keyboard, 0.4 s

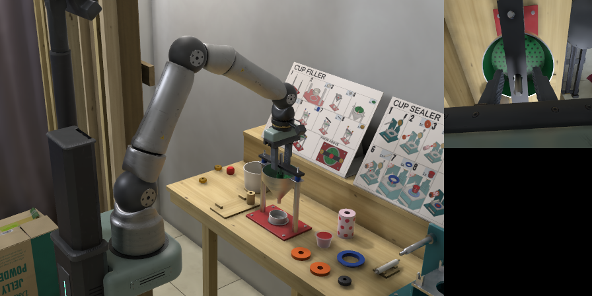R 184 861 1803, 0 100 1, -80 0 -60, 42. Camera 1075, 0 41 91, 100 0 0

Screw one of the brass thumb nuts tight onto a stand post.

> a2 r57 w2
